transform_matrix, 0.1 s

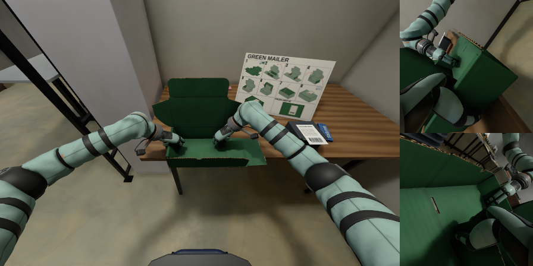R 576 -91 795, 18 1 -98, -29 96 -4, 0, tips 21 35 103, 17 43 104, 5 37 100. L 553 109 806, 23 0 -97, -13 99 -3, 26, tips 13 -17 104, 18 -54 105, 4 -57 105. Base. Head 0 34. Camera 198 0 1279, 68 0 -73, 0 -100 0
right matrix: -0.941 -0.287 0.178 0.576 -0.290 0.957 0.007 -0.091 -0.173 -0.045 -0.984 0.795; gripper: 0.000; thumb: 0.021 0.035 0.103; index: 0.017 0.043 0.104; middle: 0.005 0.037 0.100
left matrix: -0.965 -0.128 0.231 0.553 -0.131 0.991 -0.001 0.109 -0.229 -0.031 -0.973 0.806; gripper: 0.026; thumb: 0.013 -0.017 0.104; index: 0.018 -0.054 0.105; middle: 0.004 -0.057 0.105
base: 0.000 0.000 0.000
head: -0.002 0.595

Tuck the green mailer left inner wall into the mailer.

right matrix: -0.942 -0.286 0.173 0.576 -0.290 0.957 0.004 -0.091 -0.167 -0.046 -0.985 0.787; thumb: 0.019 0.068 0.082; index: 0.016 0.020 0.090; middle: 0.004 0.034 0.099
left matrix: -0.962 -0.136 0.238 0.554 -0.138 0.990 0.009 0.111 -0.237 -0.024 -0.971 0.801; gripper: 0.010; thumb: 0.013 -0.021 0.104; index: 0.017 -0.046 0.103; middle: 0.004 -0.056 0.105
